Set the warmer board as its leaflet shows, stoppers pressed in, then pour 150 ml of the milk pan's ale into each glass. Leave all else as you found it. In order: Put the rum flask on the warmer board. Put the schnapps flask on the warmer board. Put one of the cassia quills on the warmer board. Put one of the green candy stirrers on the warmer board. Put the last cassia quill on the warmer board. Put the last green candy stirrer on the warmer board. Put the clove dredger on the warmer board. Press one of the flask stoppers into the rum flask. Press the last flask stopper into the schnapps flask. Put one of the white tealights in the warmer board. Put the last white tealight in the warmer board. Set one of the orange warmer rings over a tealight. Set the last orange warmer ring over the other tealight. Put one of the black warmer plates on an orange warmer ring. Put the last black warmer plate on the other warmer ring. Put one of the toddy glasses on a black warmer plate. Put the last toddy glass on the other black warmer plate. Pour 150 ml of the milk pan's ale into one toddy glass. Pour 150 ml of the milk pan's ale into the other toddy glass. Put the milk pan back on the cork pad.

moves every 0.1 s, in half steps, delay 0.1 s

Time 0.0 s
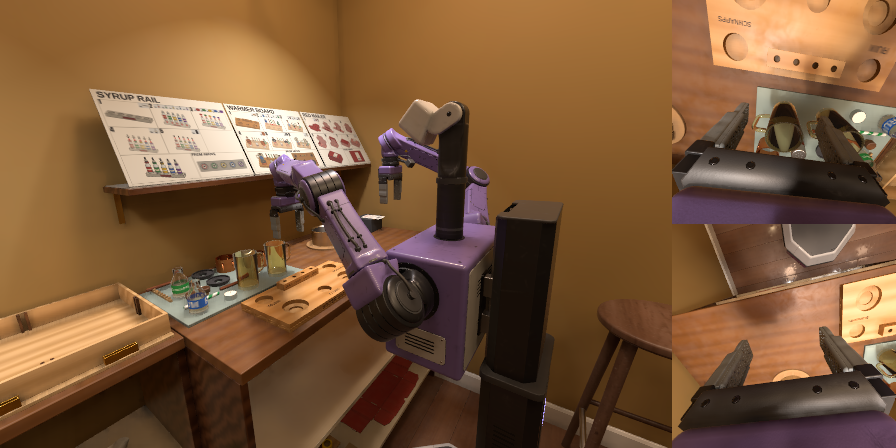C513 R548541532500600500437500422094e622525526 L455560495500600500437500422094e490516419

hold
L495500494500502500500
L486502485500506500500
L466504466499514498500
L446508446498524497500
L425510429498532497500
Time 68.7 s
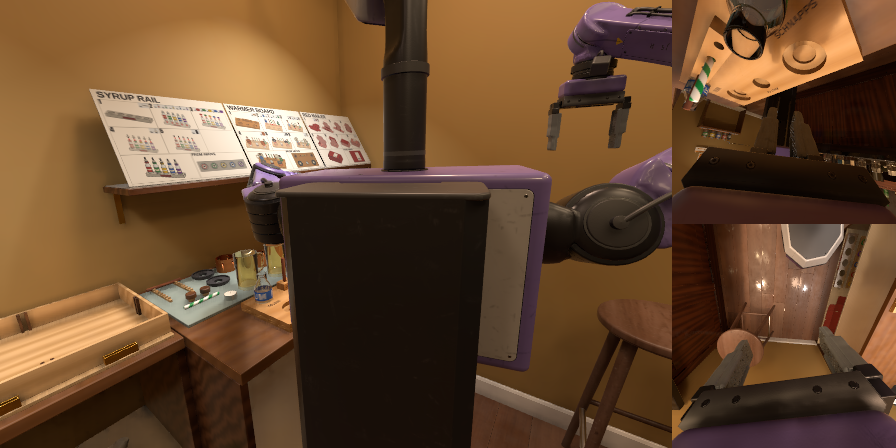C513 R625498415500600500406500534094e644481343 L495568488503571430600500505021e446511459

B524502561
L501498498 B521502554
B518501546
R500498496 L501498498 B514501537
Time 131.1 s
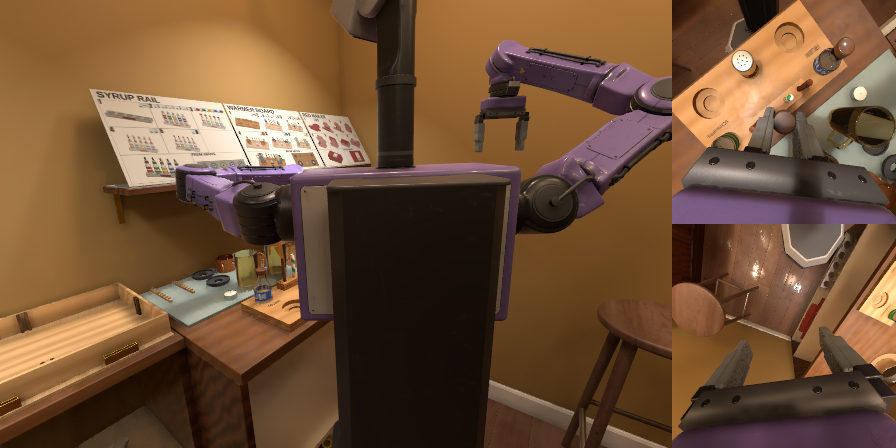C513 R607498457500600500400500507094e645482393 L464563484502591459400499495029e412509441

L599518591501502498500
L590528583
L577534573
L553534552
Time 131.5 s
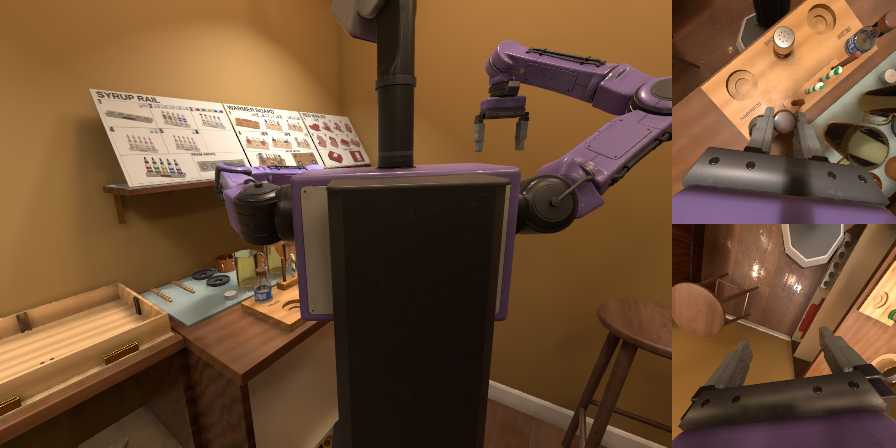C513 R607498457500600500400500507094e645482393 L480565499502591458400500496029e430509454

L531532532e544524519
L512520514503500500500e515520507
L503512505
hold
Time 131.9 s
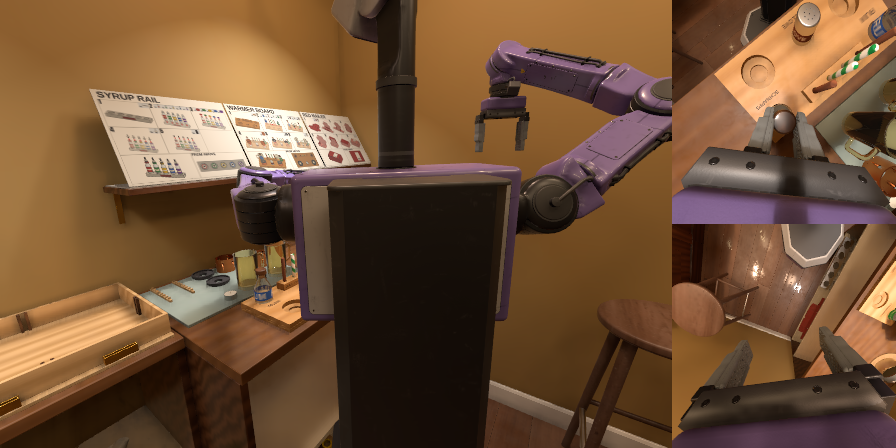C513 R608498457500600500400500507094e645482393 L487570506502591459400500496029e440513459

hold
hold
hold
L501502498
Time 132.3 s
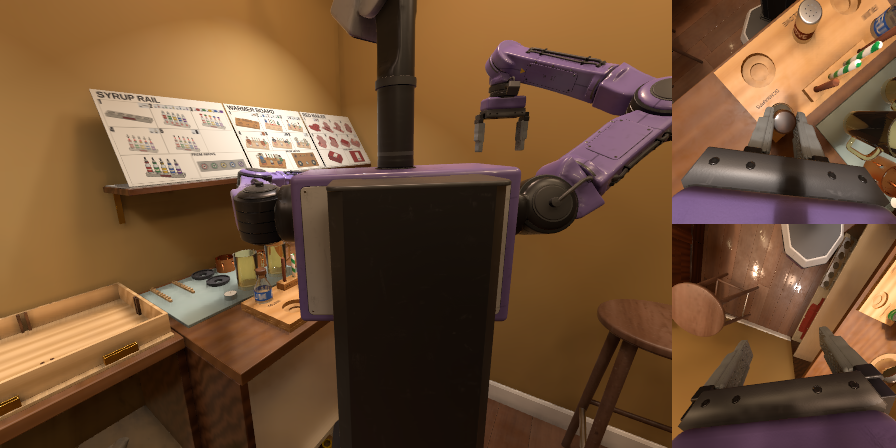C513 R608498457500600500400500507094e645482393 L488571506502591459400500496029e440514459

L501504498501500498500
L501508498
L500510500
L500512500
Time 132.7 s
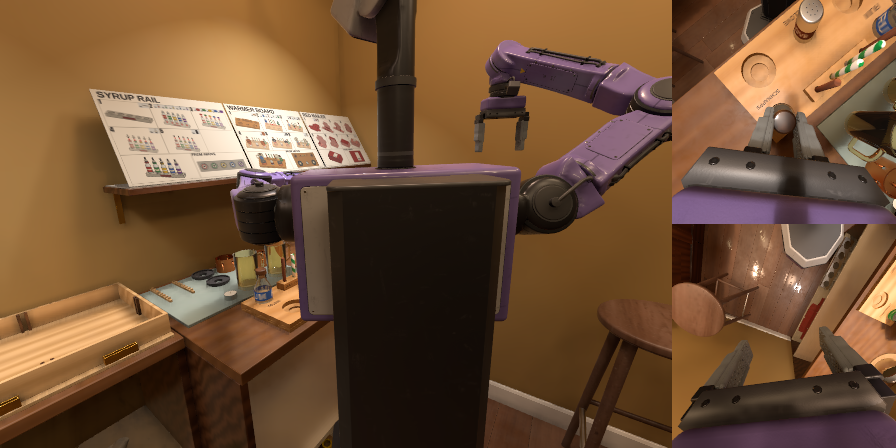C513 R607498457500600500400500507094e645482393 L488571506502591460400501496029e440514459

L499512502
L500512500
L500510500
L500510500
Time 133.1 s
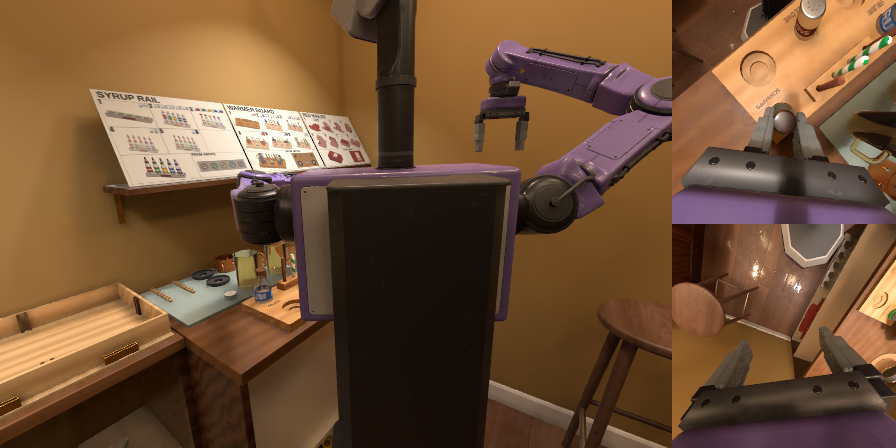C513 R607498457500600500400500507094e645482393 L488574506502591460400501496029e440515459

L500510500
L500508500
hold
hold
